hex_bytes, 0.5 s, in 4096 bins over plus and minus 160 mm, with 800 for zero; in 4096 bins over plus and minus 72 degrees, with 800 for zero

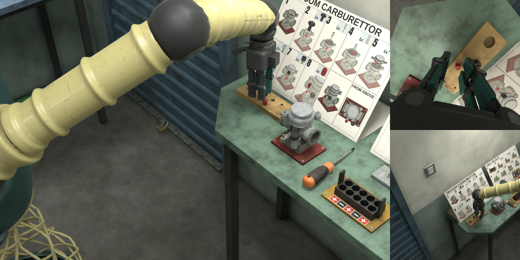R 136 975 1302, 0 100 -1, 52 1 86, 28. Camera 1051, -3 65 76, 100 5 0

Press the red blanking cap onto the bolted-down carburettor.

8478558AD80480579DC07
